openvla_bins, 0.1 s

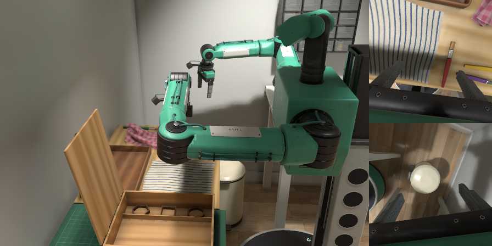R 104 -171 1928, -6 85 52, -37 -51 78, 110. L -13 40 1413, 3 90 44, 10 -44 89, 110. Base. Camera 1575, -2 -90 -44

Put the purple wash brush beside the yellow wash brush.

125 138 114 124 114 118 255 128 128 128 128 128 128 255 128 128 128
